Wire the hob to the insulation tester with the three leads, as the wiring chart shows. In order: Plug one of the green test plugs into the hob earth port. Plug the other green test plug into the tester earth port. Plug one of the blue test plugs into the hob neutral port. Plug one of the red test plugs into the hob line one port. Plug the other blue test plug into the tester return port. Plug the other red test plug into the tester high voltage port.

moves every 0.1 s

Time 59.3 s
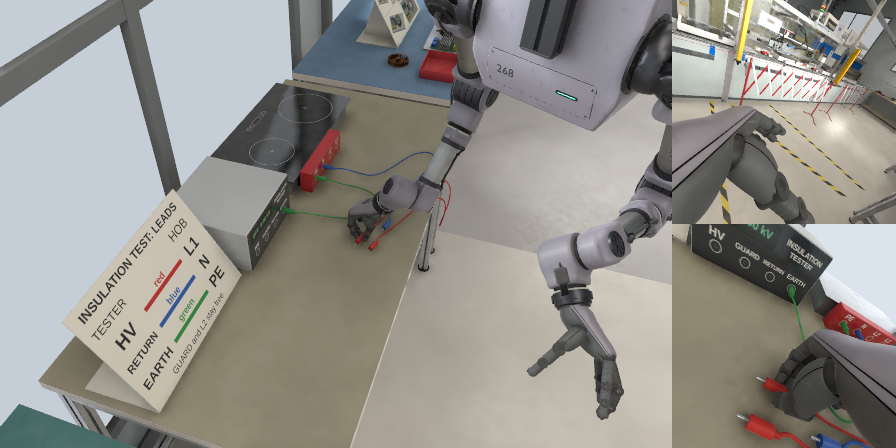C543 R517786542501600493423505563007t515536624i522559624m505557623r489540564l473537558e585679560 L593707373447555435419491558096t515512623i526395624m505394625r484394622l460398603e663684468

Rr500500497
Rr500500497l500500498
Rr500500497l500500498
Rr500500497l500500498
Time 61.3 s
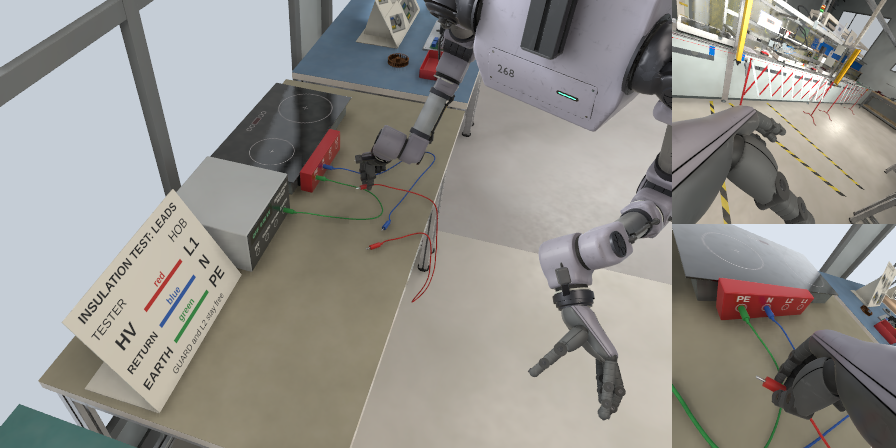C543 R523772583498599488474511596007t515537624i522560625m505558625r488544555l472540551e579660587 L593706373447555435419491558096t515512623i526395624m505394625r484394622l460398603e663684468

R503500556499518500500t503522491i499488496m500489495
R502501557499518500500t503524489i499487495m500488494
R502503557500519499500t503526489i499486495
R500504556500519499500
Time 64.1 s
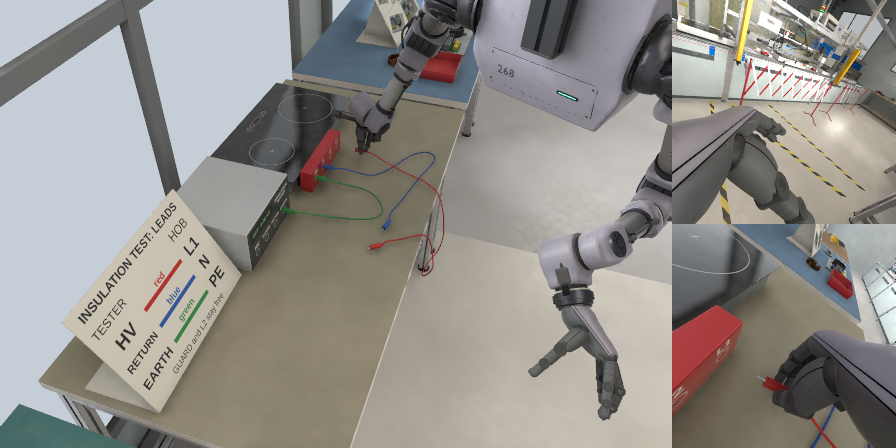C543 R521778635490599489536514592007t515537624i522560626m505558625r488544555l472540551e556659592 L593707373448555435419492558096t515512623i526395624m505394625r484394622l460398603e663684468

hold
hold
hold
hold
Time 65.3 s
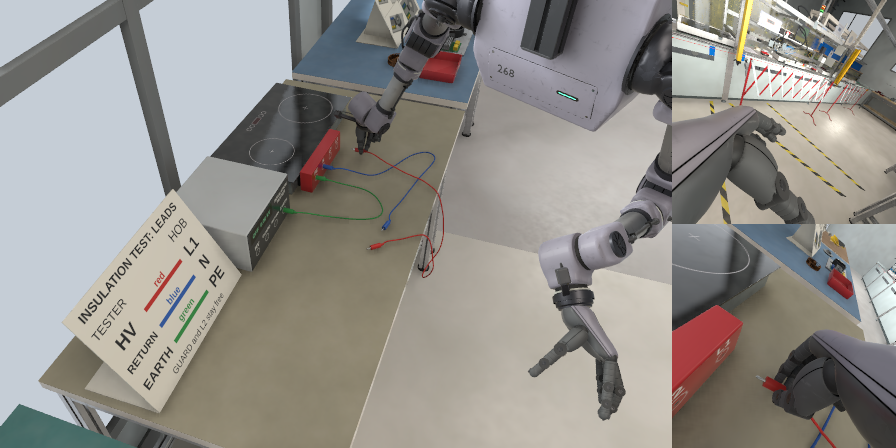C543 R521778635490599489536514592007t515537624i522560626m505558625r488544555l472540551e556659592 L593707373448555435419492558096t515512623i526395624m505394625r484394622l460398603e663684468

R482499504500505500500
R477499506500505500500t503519493i499489496m500490496
R481499507t502518493m500491496
R485500506
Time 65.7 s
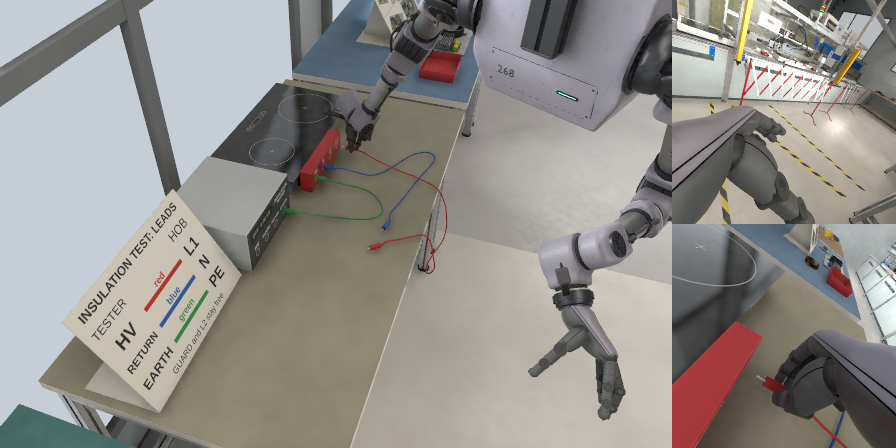C543 R513778638490599489542514590007t515537624i522560625m505558625r488544555l472540551e549662589 L593707373448555435419492558096t515512623i526395624m505394625r484394622l460398603e663684468

R487500504
R488499504
R489499504
R490499504
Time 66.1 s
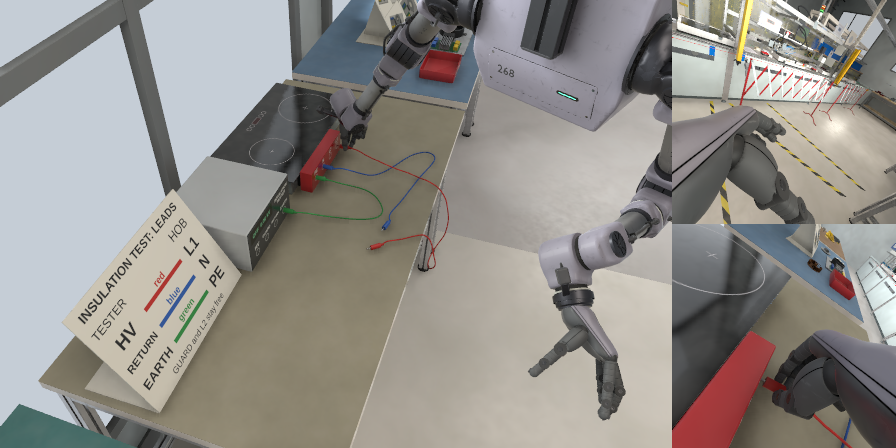C543 R509778640490599489541514590007t515537624i522560625m505558625r488544555l472540551e545664587 L593707373448555435419492558096t515512623i526395624m505394625r484394622l460398603e663684468

R490499501501500500500t503520492m500490495
R489499500508500498500t503522491i499488496m500489495
R489499499512500497500t503525489i499486495m500488494
R491499499503499500500t504526489m500487494
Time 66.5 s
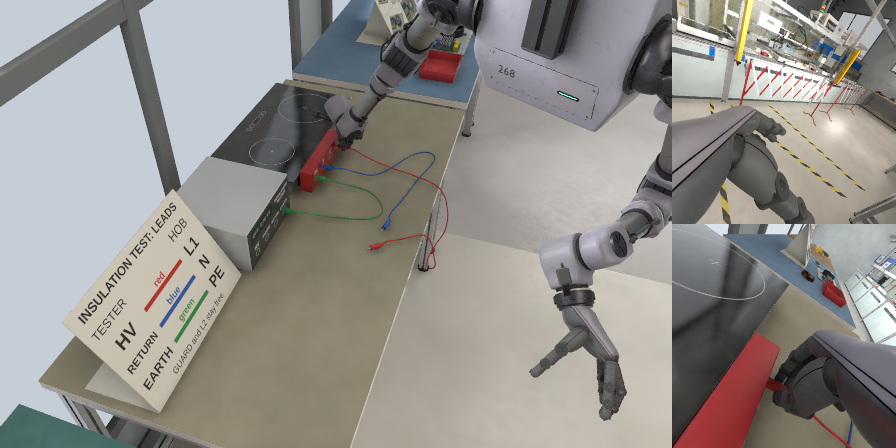C543 R507778640493600498543505590006t514538624i522560626m505558625r488544555l472540551e542667583 L593706373448555435419492558096t515512623i526395624m505394625r484394622l460398603e663684469

R491498503493499504500
R490497503498499502500t504525489i499485494
R489498499508499498500
R488498499503499500500
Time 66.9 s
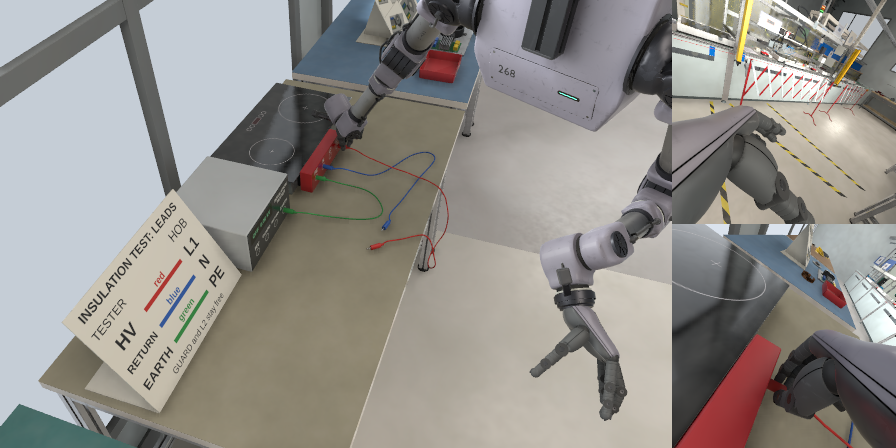C543 R507778640494600498542505590006t514538624i522560625m505559625r488544555l472540551e541668582 L594707373448555435419492558096t515512623i526395624m505394625r484394622l460398603e663684468

R489498502493499504500
R488496503498499503500
R487497499509499499500
R489498497510499498500
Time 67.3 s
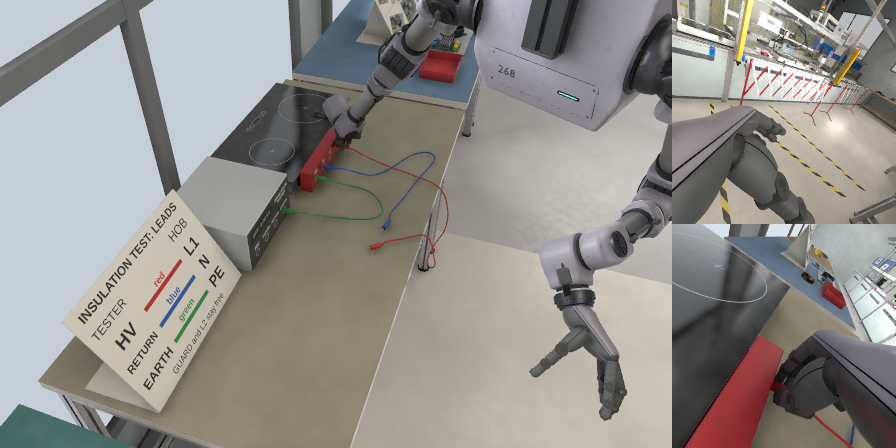C543 R505778640494600501543502590006t514538624i522560625m505559625r488544555l472540551e541668581 L594707373448555435419492558096t515512623i526395624m505394625r484394622l460398603e663684469

hold
hold
hold
hold
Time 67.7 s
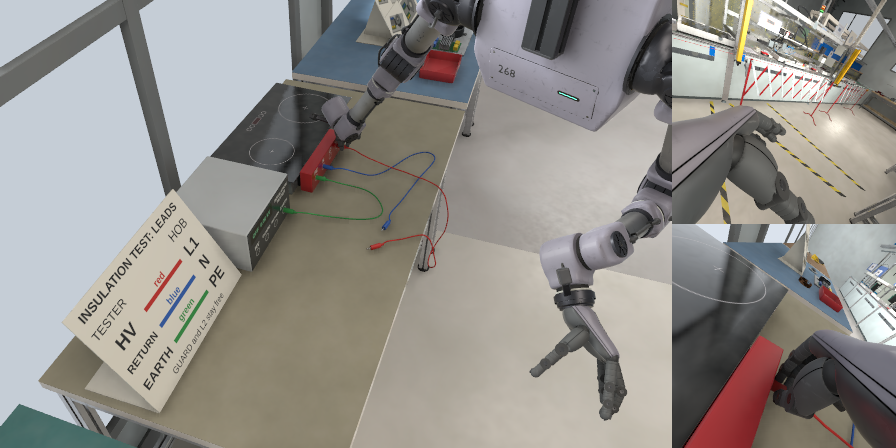C543 R505778640495600502543500591006t514538624i522560625m505559625r488544555l472540551e540669580 L594707373448555435419492558096t515512623i526395624m505394625r484394622l460398603e663684468

hold
hold
hold
hold
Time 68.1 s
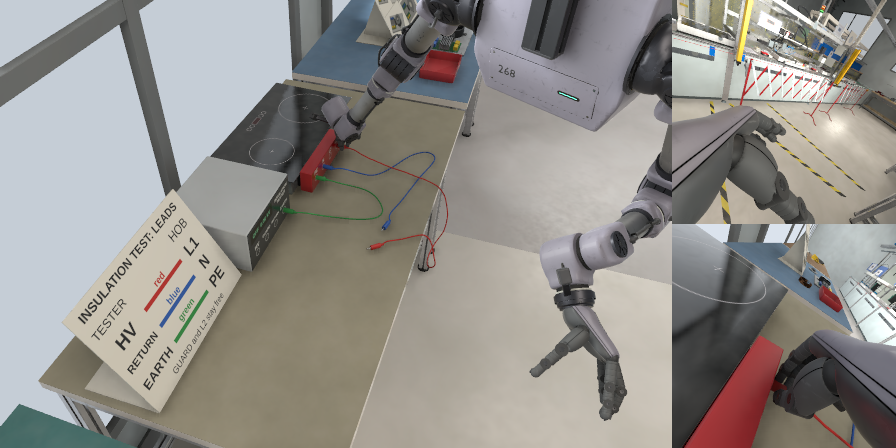C543 R505778640495600502543500591006t514538624i522560625m505559625r488544555l472540551e540669580 L594707373448555435419492558096t515512623i526395624m505394625r484394622l460398603e663684468

hold
hold
R495499501500499501500t504518493i499490496m500490495
R499499501500500500500t501505498i500497499m500497499
R499499500t499500500i500501500m500501500
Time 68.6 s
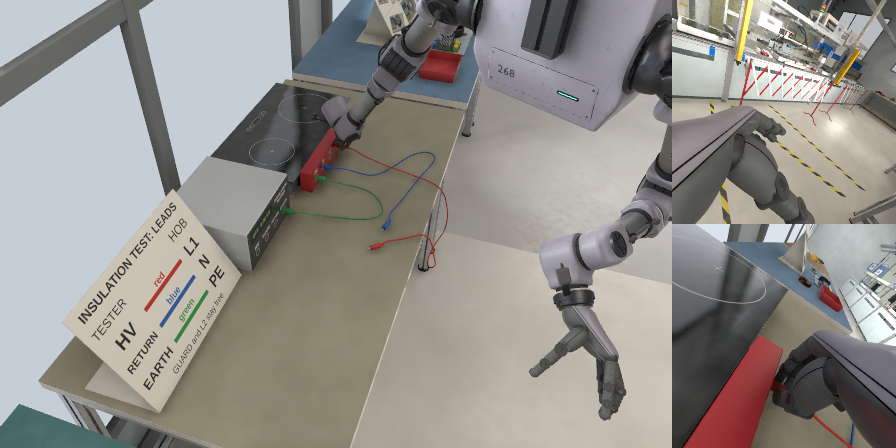C543 R506778640495600502543500590007t515537624i522561625m505559625r488544555l472540551e541669580 L593707373448555435419492558096t515512623i526395624m505394625r484394622l460398603e663684468

Rt499500500
Rt500499500i500501500m500501500
R499498500m500501500
R502492497500498500500t500497500i500503500m500503500
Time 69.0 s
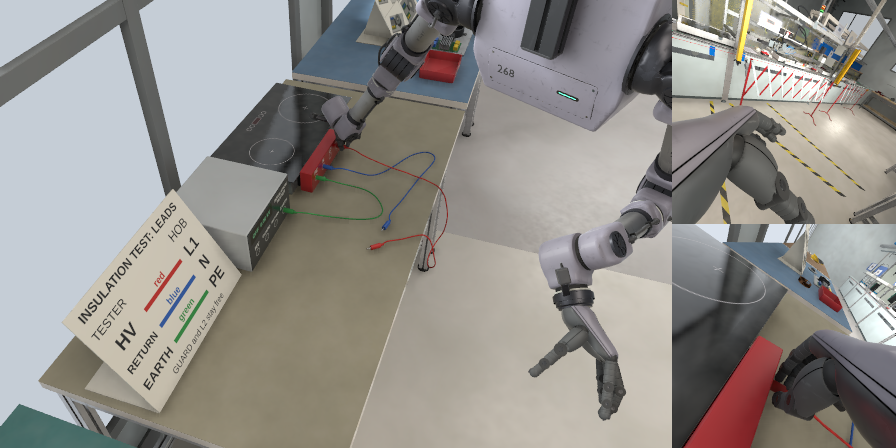C543 R505777640495600502543500590011t514536624i522563626m505561626r488544555l472540551e541669581 L593707373448555435419492558096t515512623i526395624m505394625r484394622l460398603e663684468

R507485492499496499500t500493500i501505500m500506499r500498503l500499503
R514481481498493497500r500497506l500499504
R519483468497490495500t501496500i500501500m500502500r500498507l500499504
R520486458497486493500t501498500r500499506l500499505
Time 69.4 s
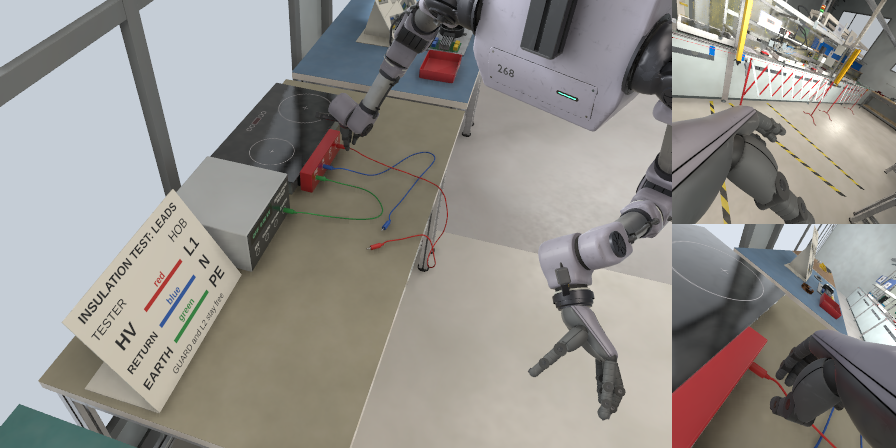C543 R510771633499600501534500594022t514529624i522567626m505567625r489541561l473539555e550657593 L593707373448555435419491558096t515512623i526395624m505394625r484394622l460398603e663684468

R519489452497484492500i500498500m500499500r500499504
R517492450497483492500m500499500r500499503l500499503
R515494449497483491500
R513496449498482491500l500500501
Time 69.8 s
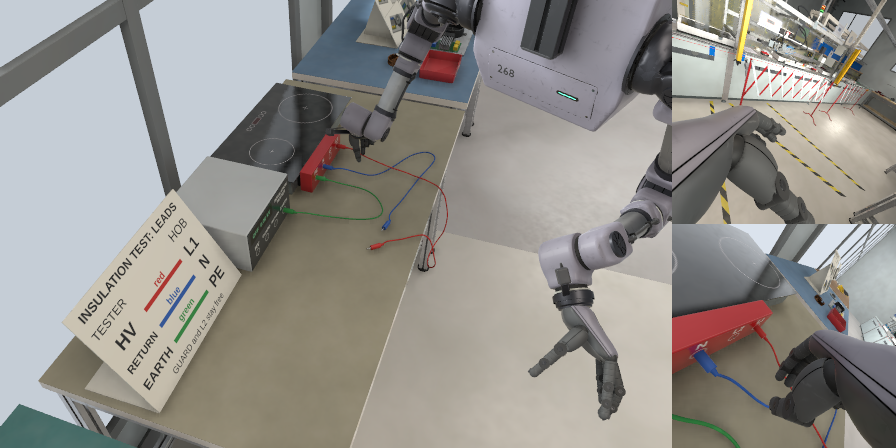C543 R518767613511599498511500599022t515529624i522565626m505565625r489540565l473538559e557652597 L593707373448555435419492558096t515512623i526395624m505394625r484394622l460398603e663684469

R510497449499482491500l500500501
R510499449499483491500
R509499451500483491500
R508500451501483491500
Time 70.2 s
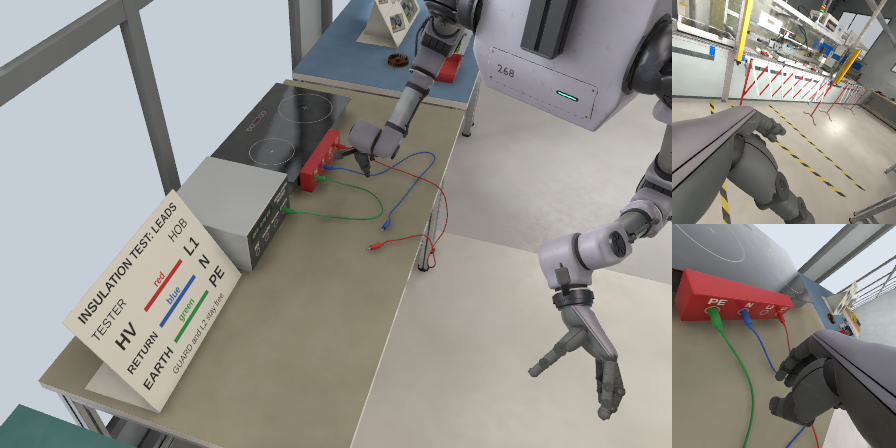C543 R522765592523597502485501599021t515529624i522565626m505565625r489540566l473538560e566659591 L593707373448555435419492558096t515512623i526395624m505394625r484394622l460398603e663684469

R508501452501483492500
R508502451501483492500
R508503452502483492500
R508504451503483492500
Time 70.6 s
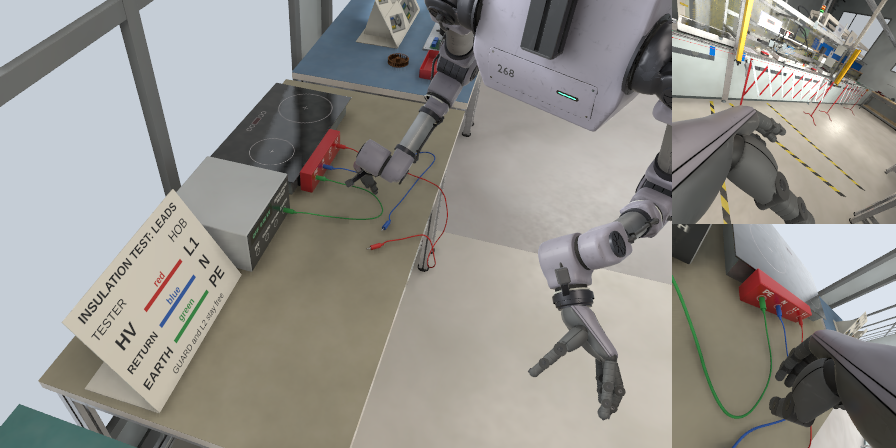C543 R526766569534593513459502591021t515529624i522565626m505565625r489540566l473538560e576671577 L593707373448555435419492558096t515512623i526395624m505394625r484394622l460398603e663684469

R509505454503484492500
R508505460503486494500
R507505466503488495500
R506505475502491496500
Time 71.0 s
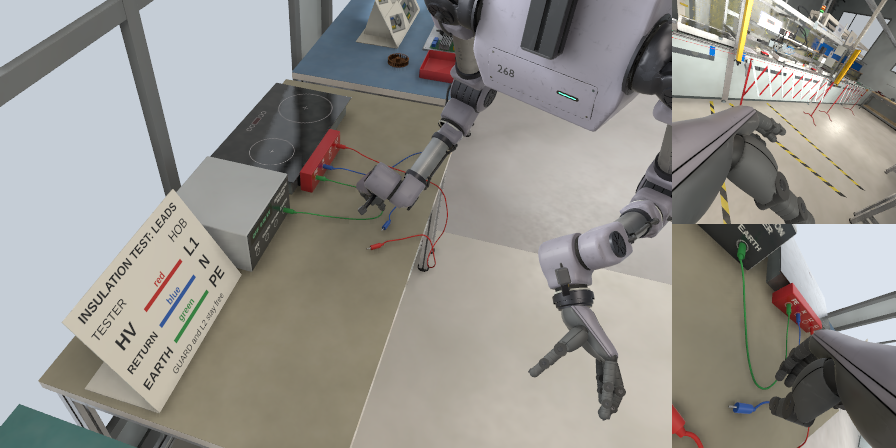C543 R529767554539589524442503582021t515529624i522565626m505565625r489540566l473538560e583679561 L593707373448555435419492558096t515512623i526395624m505394625r484394622l460398603e663684469

R504504482501493497500
R502502491
hold
hold
hold
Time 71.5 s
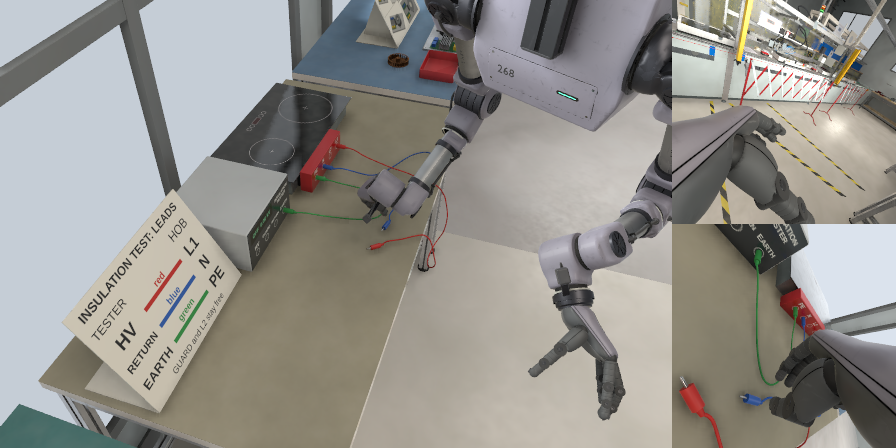C543 R530768551539588527439503579021t515529624i522565626m505565625r489540566l473538560e585681555 L593707373448555435419492558096t515512623i526395624m505394625r484394622l460398603e663684468

R502501501498498503500
R504502503496496505500
R508504505493494507500
R508505506491493508500
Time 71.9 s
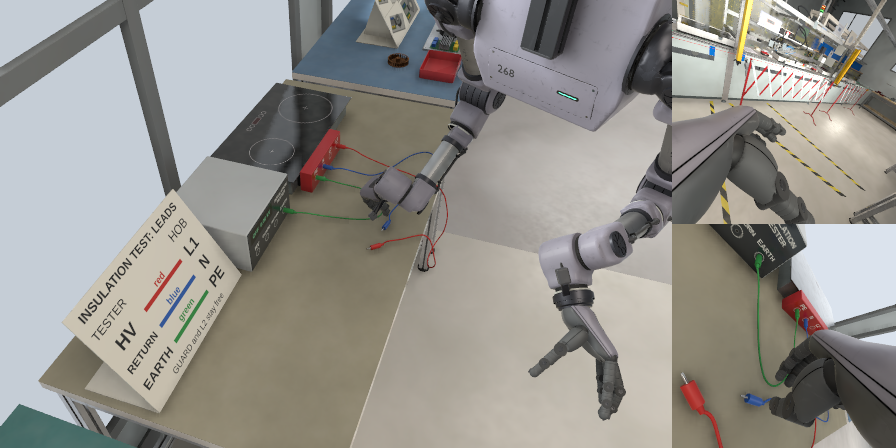C543 R531769551534591525436503576021t515529624i522565626m505565625r489540566l473538560e589678558 L593707373448555435419492558096t515512623i526395624m505394625r484394622l460398603e663684468

R509506507490492510500
R509507507489492510500
R510509508488491510500
R509510508487491510500
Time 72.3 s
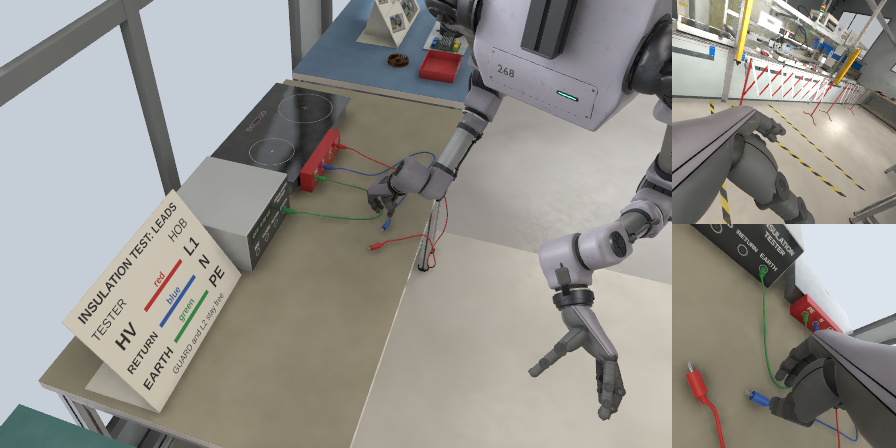C543 R534773554517598512425505566021t515529624i522565626m505565625r489540566l473538560e596670565 L593707373448555435419492558096t515512623i526395624m505394625r484394622l460398603e663684468

R509512508488492509500
R507514506489493507500
R506519505490494506500
R506521505491495505500
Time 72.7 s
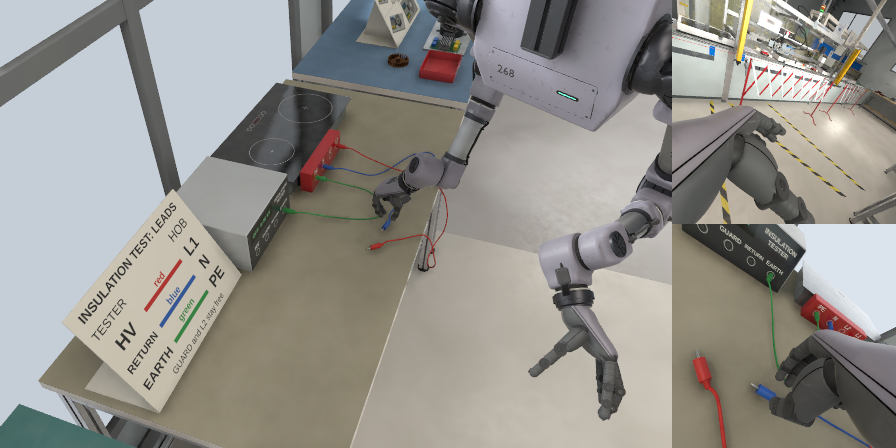C543 R537779556506600498418506557021t515529624i522565626m505565625r489540566l473538560e597666570 L593707373448555435419492558096t515512623i526395624m505394625r484394622l460398603e663684468

R504522504494496503500
R502519502496498501500
R500514500
R500510500
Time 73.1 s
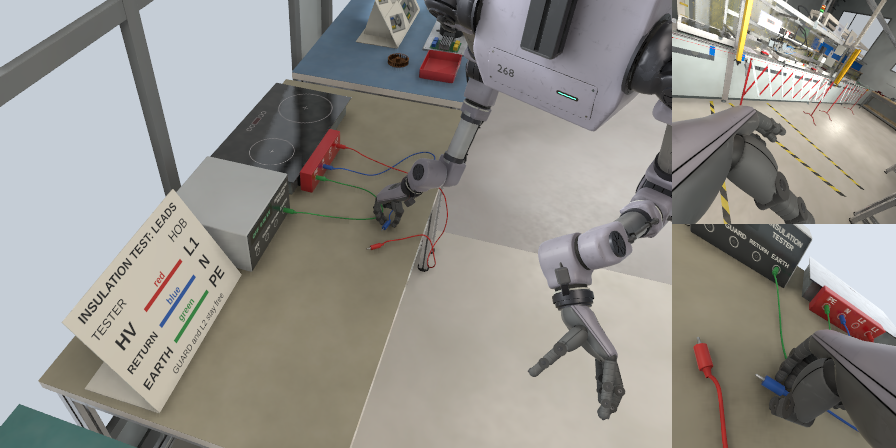C543 R537785557503600492416506554020t515529624i522563625m505563624r489540566l473538560e593668571 L593707373448555435419491558096t515512623i526395624m505394625r484394622l460398603e663684468

R503510499i500503501
Ri500505501m500505502
Ri501506502m500506503
Ri501507502m500507503
Rt500501500i500506502m500504503
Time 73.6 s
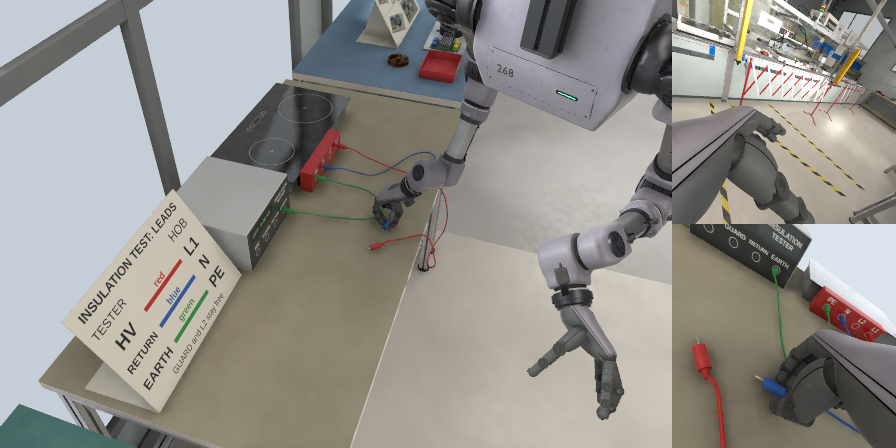C543 R537786557502600493416505554017t515529624i522562623m505561623r489540566l473538560e593669570 L593707373448555435419491558096t515512623i526395624m505394625r484394622l460398603e663684469

R503509497t500504500i500501502m500500502
Rm500499502
R503509496t500505500i500500502m500499502
R504509496499500499500t500505500i500499501m500499502
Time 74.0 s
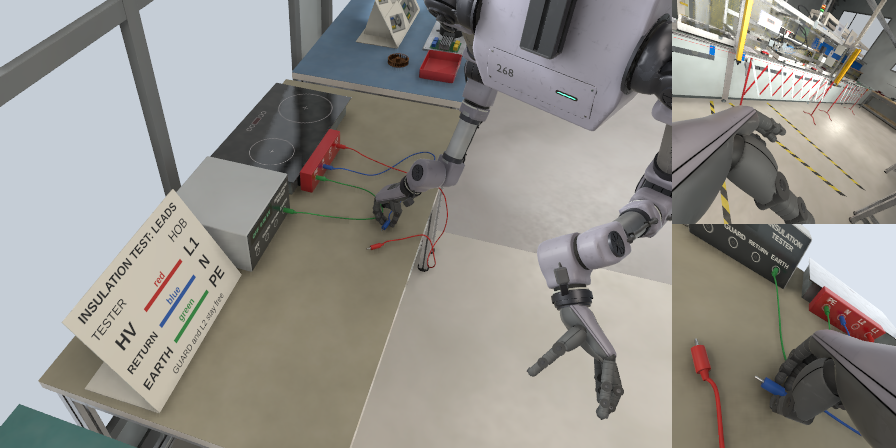C543 R536786557502600493416505554014t515530624i522560624m505559624r489540566l473538560e593669570 L593707373447555435419491558096t515512623i526395624m505394625r484394622l460398603e663684469

Rt500505500m500498502
Rt500506500i500498501
Rt500507500m500498502
R504510496t500502499i500497501m500497501
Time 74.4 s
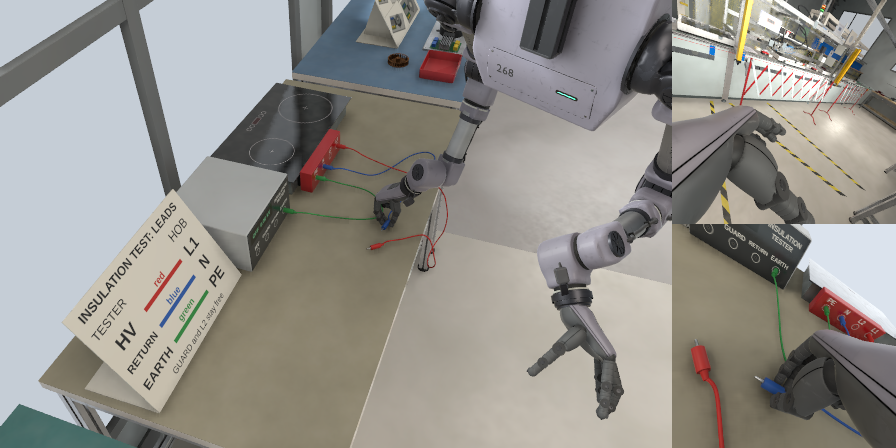C543 R536786557501600493416505553010t515532626i521559625m505556625r489540566l473538560e593669571 L593707373447555435419491558096t515512623i526395624m505394625r484394622l460398603e663684468

Rt500506498i500501500m500501500
R504509495t501515495i500496498m500497498r500501499l500500499
R504502495499503498500t503526491i499492497m500494496r500500497l500500497
R500493495498506497500t504530488i499488496m500489495
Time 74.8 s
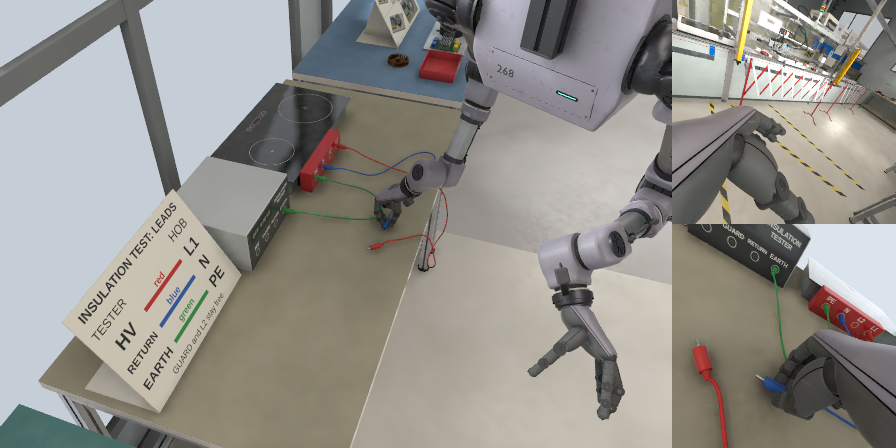C543 R537786557502600492417506555007t515535624i522559625m505556624r489540564l473538558e593669570 L593707373448555435419491558096t515512623i526395624m505394625r484394622l460398603e663684468

R493484496498509496500r500500497l500500497
R487478497497513496500t503527488r500500497l500500498
R483480495496516496500i499486495l500500498
R480484494496517495500r500500497l500500498
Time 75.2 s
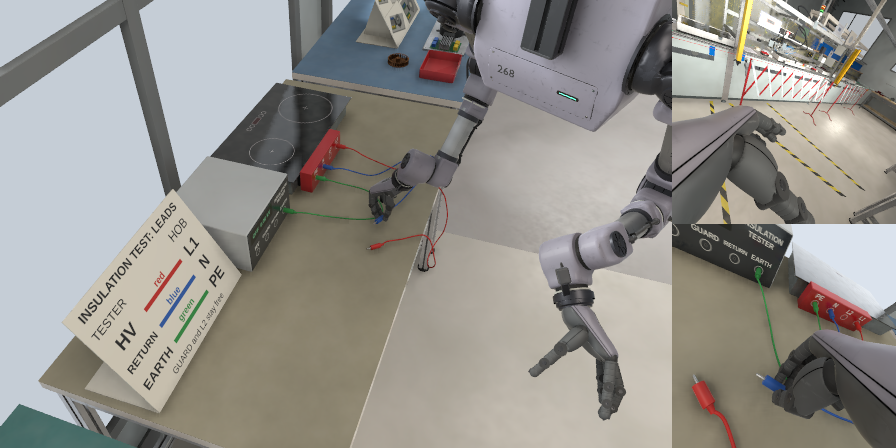C543 R532777554506599485430515570006t515538624i522560625m505557625r489540560l473538555e594667572 L593706373448555435419492558096t515512623i526395624m505394625r484394622l460398603e663684468

R476487493496518495500
R475490492495518495500r500501497l500501498
R475493492495518496500
R473495493495518496500
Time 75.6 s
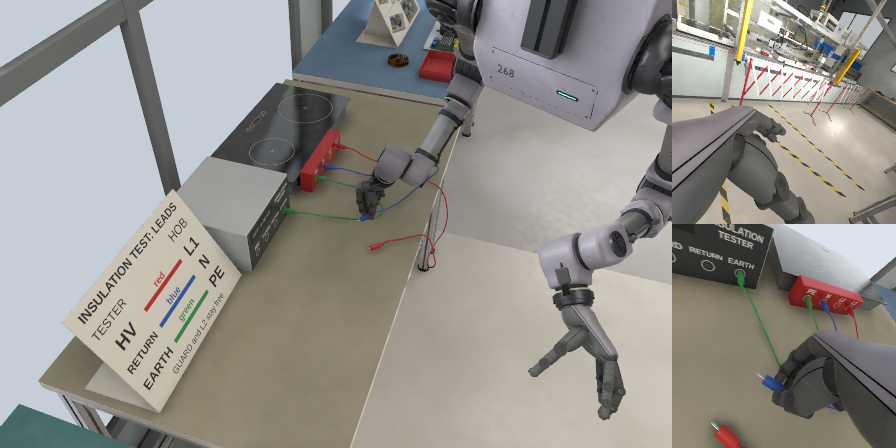C543 R521773551507597476452524584006t515538624i522560626m505557625r488541557l473539553e587669574 L593706373448555435419491558096t515512623i526395624m505394625r484394622l460398603e663684468

R472496493495519497500r500501499l500501498
R471497493494518497500
R471499493494518497500
R469500492494518498500r500501499l500501500
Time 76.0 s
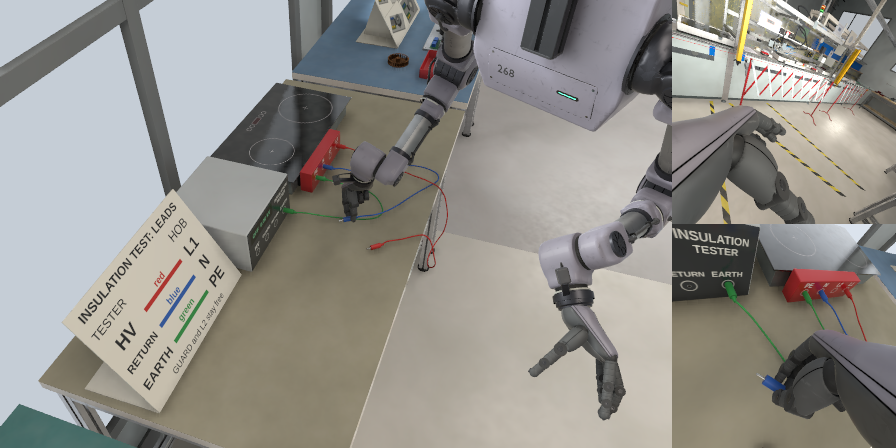C543 R511772548504594467474533591006t515538624i522560626m505557625r488542556l472539551e574672576 L593706373448555435419491558096t515512623i526395624m505394625r484394622l460398603e663684468

R469502492494518498500
R468503493493518499500
R468504494494518499500
R467505494494518500500
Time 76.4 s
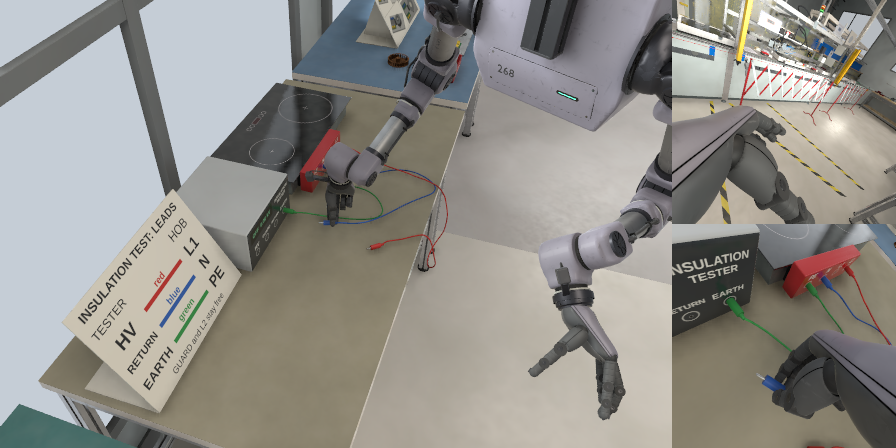C543 R495774544494590458502542590006t515538624i522560626m505557625r488543556l472540551e560675575 L593707373448555435419491558096t515512623i526395624m505394625r484394622l460398603e663684468

R467506494494518500500
R468507496494517501500
R471507497494515501500
R476507499495513501500
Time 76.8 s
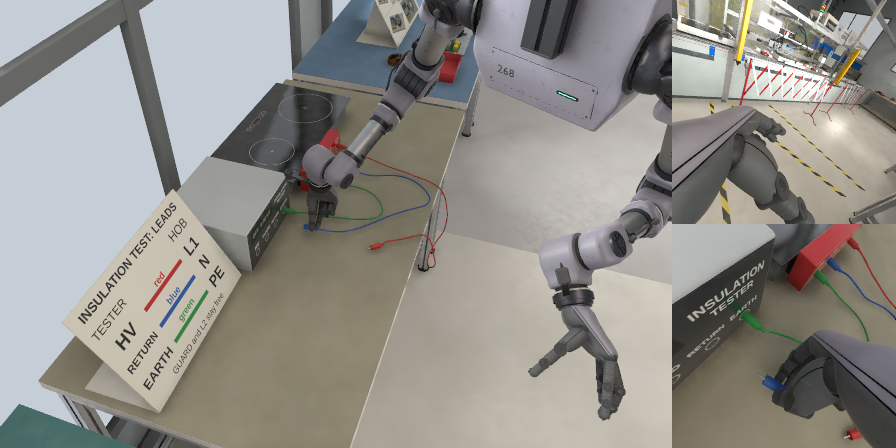C543 R482776542483586452522551583006t515538624i522560626m505557625r488543556l472540551e549677572 L593706373448555435419492558096t515512623i526395624m505394625r484394622l460398603e663684468

R482506501497510501500
R488505501498506501500
R494503501499503500500
hold
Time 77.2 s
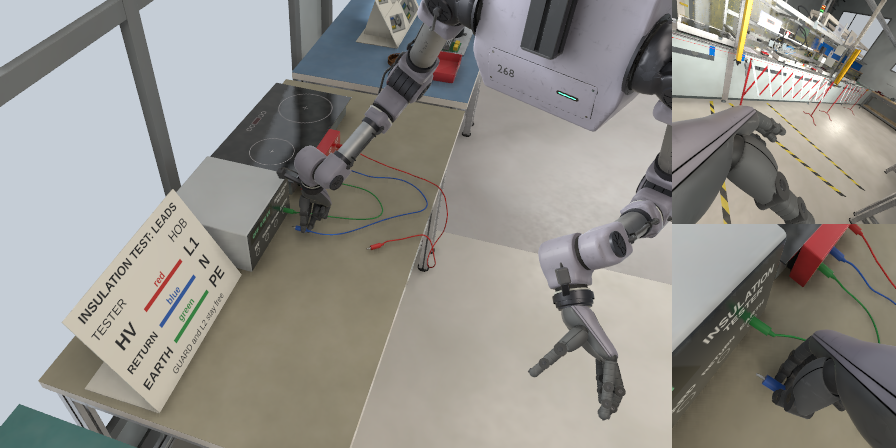C543 R477778543478585452529553580006t515538624i522560626m505557625r488543556l472540551e545678570 L593707373448555435419492558096t515512623i526395624m505394625r484394622l460398603e663684468

hold
hold
R492500502
R484499504500499500500
R480499505
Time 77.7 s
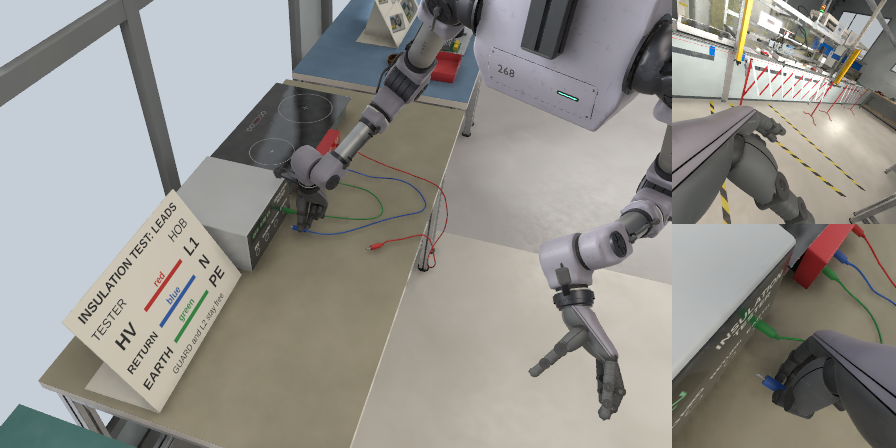C543 R474778544478585452528553580006t515538624i522560626m505557625r488543556l472540551e542678569 L593707373448555435419492558096t515512623i526395624m505394625r484394622l460398603e663684468

R482500505
R486500504
R488499504
R489499504
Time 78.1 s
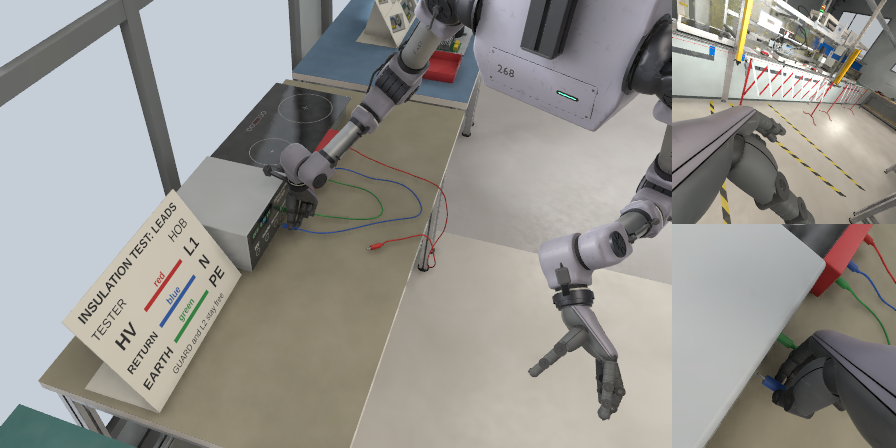C543 R468778545479585451528553580006t515538624i522560626m505557625r488543556l472540551e537678567 L593707373448555435419492558096t515512623i526395624m505394625r484394622l460398603e663684468

R489499504
R490499503
R491499502502500500500
R490497501508500499500
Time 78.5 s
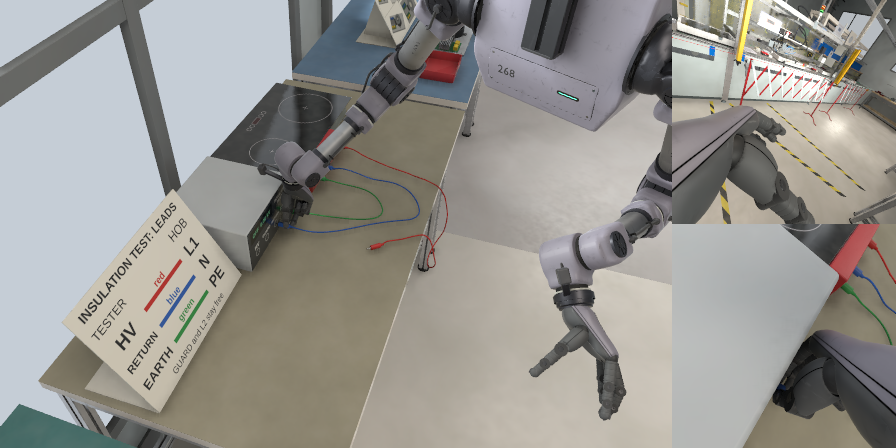C543 R465778547479585451529553580006t514538624i522560626m505557625r488543556l472540551e534678566 L593707373448555435419492558096t515512623i526395624m505394625r484394622l460398603e663684468

R490496499514500497500
R491496497517500495500
R490496497519500495500
R489496497519500495500
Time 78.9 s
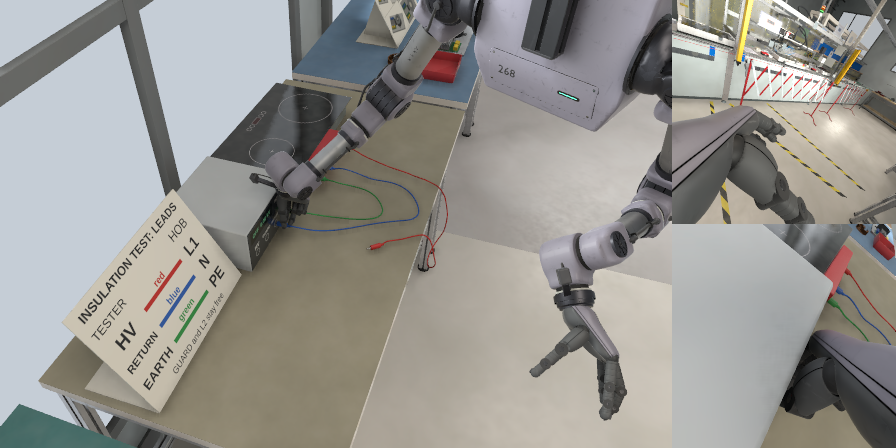C543 R464778547486595472532531590006t514538624i522560626m505558625r488543556l472540551e531682554 L593706373448555435419492558096t515512623i526395624m505394625r484394622l460398603e663684469

R488497497519500495500
R488497497519500495500
R488496497517500496500
R489496500505499501500
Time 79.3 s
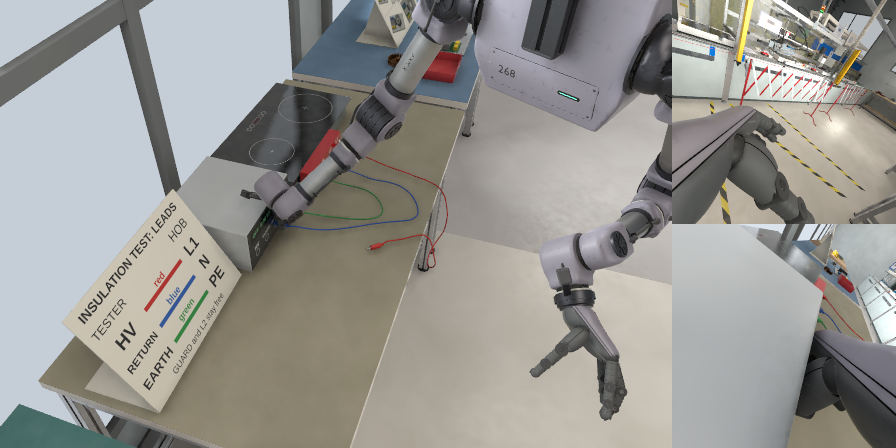C543 R462778546494600494534508594006t514538624i522560626m505558625r488543556l472540551e524685537 L594706373448555435419492558096t515512623i526395624m505394625r484394622l460398603e663684469

R492497502493499505500
R493496504491499505500
hold
hold
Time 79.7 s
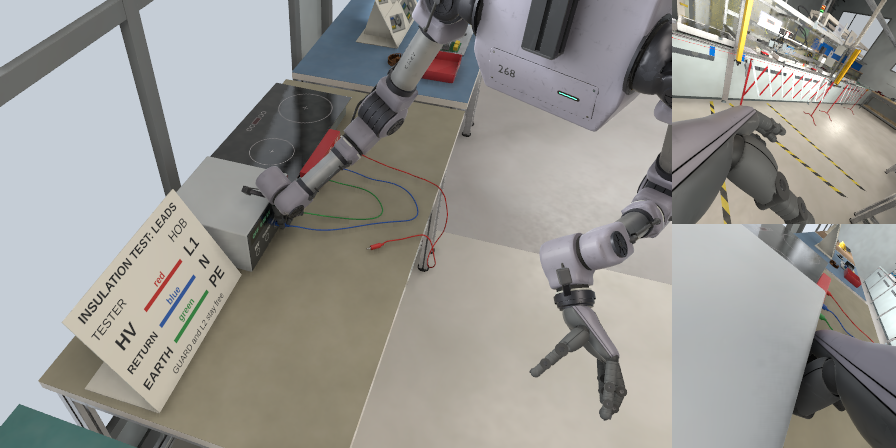C543 R462777547492599489533513593006t514538624i522561626m505558625r488543556l472540551e526685543 L594707373448555435419492558096t515512623i526395624m505394625r484394622l460398603e663684468

R492497501
Rt504525489
R496499501t503517493i499490496m500491495r500499502l500499501
R500500500500500500500t502502498i500498498m500500498r500499505l500499504
R500500500t501491501i500504500m500507500r500500507l501497506
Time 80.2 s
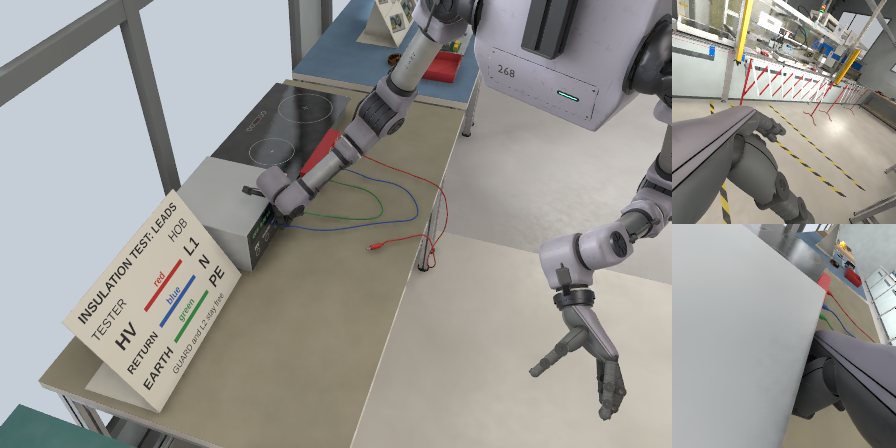C543 R462778547492599489533514593007t514537624i522561625m505558625r488542558l472539553e527685543 L593707373448555435419492558096t515512623i526395624m505394625r484394622l460398603e663684468

R500500500t501490501i500505500m500508501r500500507l500498507
Rt501490501m500507501r500499505
R502499501t500496500m500503500r500498503
R506493500500499501500m500500499
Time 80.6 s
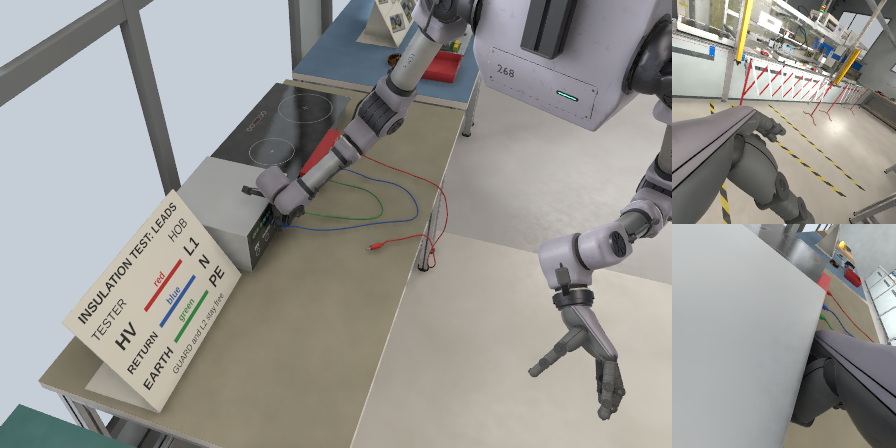C543 R462777547492599489533514593024t515527624i522566625m505566625r489541565l473537559e527685543 L593707373448555435419492558096t515512623i526395624m505394625r484394622l460398603e663684468

R512486499500498501500t500501500m500499500
R523484498500496502500t500501500i500499500
R534485495500493504500
R546488493500490505500
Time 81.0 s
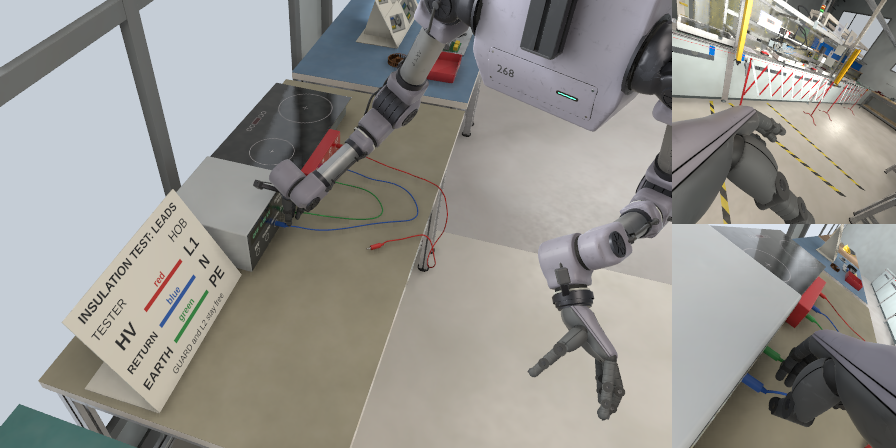C543 R471771546489599488527514595022t515528624i522565625m505565625r489540566l473537560e538685554 L593707373448555435419491558096t515512623i526395624m505394625r484394622l460398603e663684468

R552492492500488506500
R553495492500487508500
R554497493500486509500
R554499493499485509500
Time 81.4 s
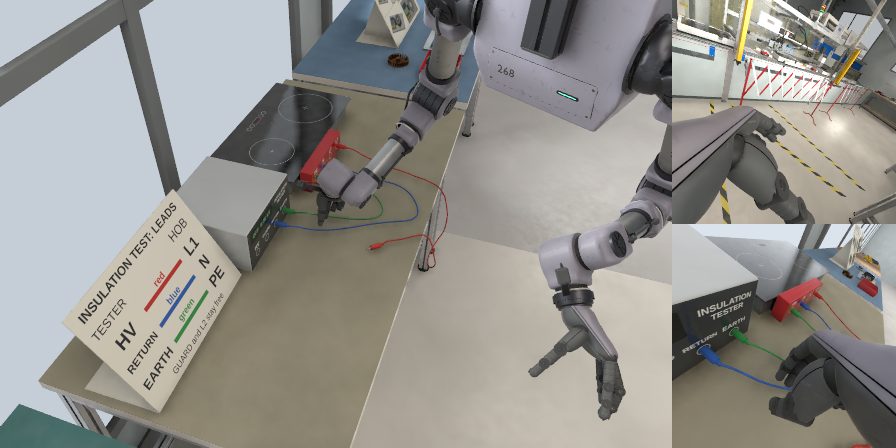C543 R489768543482597487511515598022t515528624i522565625m505565625r489540566l473537560e563684561 L593707373448555435419492558096t515512623i526395624m505394625r484394622l460398603e663684468

R555500494498485509500
R555501495498484509500
R554502495498484509500
R552504496497485509500
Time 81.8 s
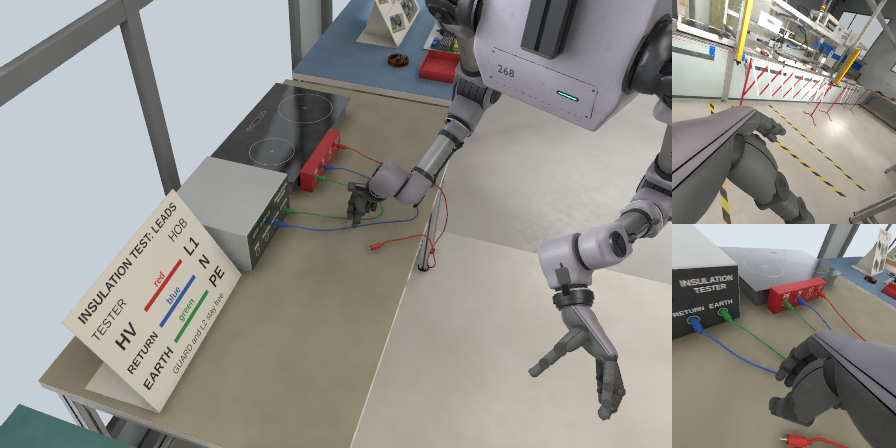C543 R514768540473594479484517597022t515528624i522565625m505565625r489540566l473537560e590676561 L593707373448555435419492558096t515512623i526395624m505394625r484394622l460398603e663684469

R550505496496485508500
R545506497496487507500
R537507497496489506500
R528506498497492504500
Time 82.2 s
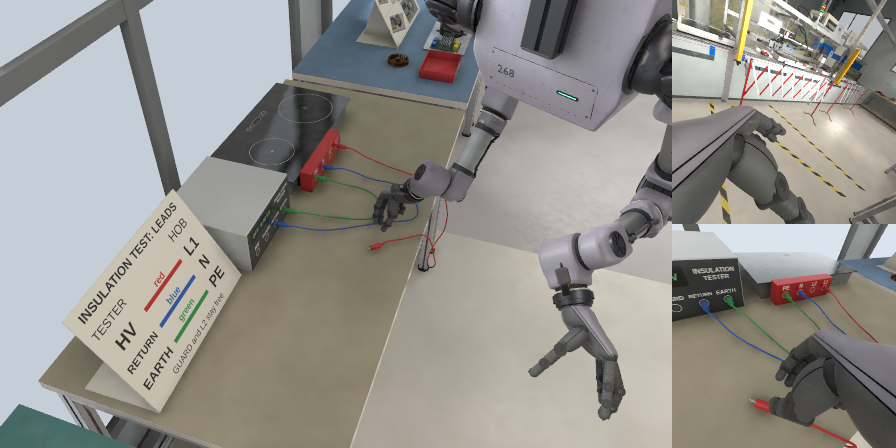C543 R532770538468590470465518592022t515528624i522565625m505565625r489540566l473537560e605667561 L593707373448555435419492558096t515512623i526395624m505394625r484394622l460398603e663684469

R519505499497495502500
R509503499498497501500
hold
R500500499
